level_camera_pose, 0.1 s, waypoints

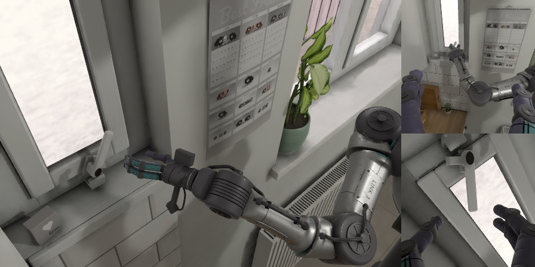R -105 457 416, -87 5 49, -45 -49 -75, 50, tips 0 -31 96, 8 30 97, -8 30 97. L 374 348 144, -78 7 62, 62 6 78, 83, tips 0 50 96, 8 -49 97, -8 -49 97. Camera 1988, 0 69 72, 100 0 0
R474614354413505549455451425050t500500500i500500500m500500500 L594587286422507562562506578083t500500500i500500500m500500500

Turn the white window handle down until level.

R472614354413505549455451425045t500503500i500496500m500496500
